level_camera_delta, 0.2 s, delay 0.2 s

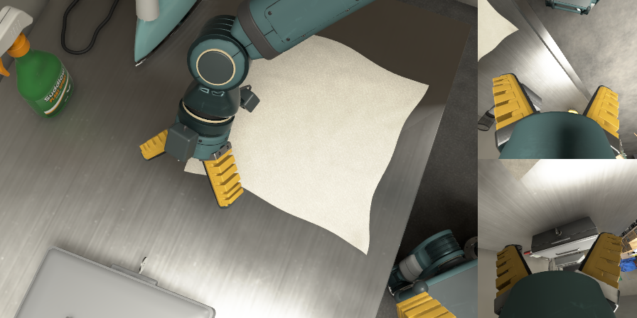R -80 741 231, -27 82 -51, 83 -8 -56, 87. L 190 611 -10, 0 100 0, 38 0 -92, 87. Camera 866, -2 94 33, 100 2 0

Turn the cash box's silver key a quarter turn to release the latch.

R449548452481478518500 L500500500500500500501
